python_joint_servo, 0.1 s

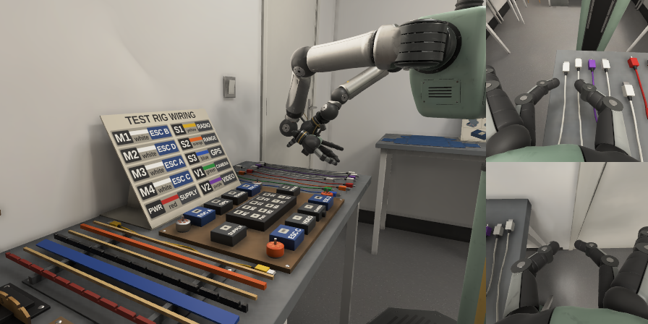R joints 97 16 -127 87 -23 -29 -140, 724 -7 83, 70 26 -67, 41 -91 6, 24, tips 0 -22 145, 23 102 129, 0 20 147, -23 102 129. L joints 91 8 -136 65 -50 77 82, 438 44 54, -77 -36 -53, -39 92 -7, 23, tips 0 21 145, 23 -103 129, 0 -20 146, -23 -103 129. Torso joints 721. Base. Camera -311 1091 317, 77 -60 -21, -61 -79 0
right.servo_j([1.694, 0.280, -2.212, 1.523, -0.404, -0.498, -2.449])
right.gripper.move(0.024)
right.move_thumb(0.000, -0.022, 0.145)
right.move_index(0.023, 0.102, 0.129)
right.move_middle(0.000, 0.020, 0.147)
right.move_ring(-0.023, 0.102, 0.129)
left.servo_j([1.592, 0.134, -2.369, 1.126, -0.881, 1.344, 1.434])
left.gripper.move(0.023)
left.move_thumb(0.000, 0.021, 0.145)
left.move_index(0.023, -0.103, 0.129)
left.move_middle(0.000, -0.020, 0.146)
left.move_ring(-0.023, -0.103, 0.129)
torso.move(0.721)
base.move(0.000, 0.000, 0.000)

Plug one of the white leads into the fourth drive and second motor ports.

right.servo_j([1.693, 0.280, -2.212, 1.522, -0.401, -0.497, -2.450])
right.move_thumb(0.000, -0.021, 0.145)
right.move_index(0.023, 0.103, 0.129)
right.move_ring(-0.023, 0.103, 0.129)
left.servo_j([1.580, 0.127, -2.376, 1.109, -0.875, 1.345, 1.431])
left.gripper.move(0.024)
left.move_thumb(0.000, 0.022, 0.145)
left.move_middle(0.000, -0.020, 0.147)
